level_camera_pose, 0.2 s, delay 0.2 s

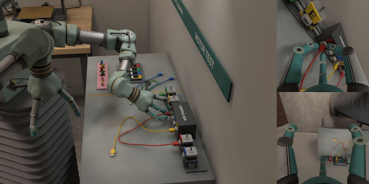R -271 618 817, 0 100 0, 36 0 93, 142, tips 0 -82 147, 71 41 147, -71 41 147. L 106 862 1159, 81 58 5, 58 -81 3, 26, tips 0 20 147, 19 -11 147, -18 -10 147. Base. Camera 914, -1 55 84, 100 1 0
R432654454500600500536500593142t500500500i500500500m500500500 L526715540581558505558419503026t500500500i500500500m500500500 B500500500

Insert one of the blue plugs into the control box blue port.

L518706539581558505558419503026
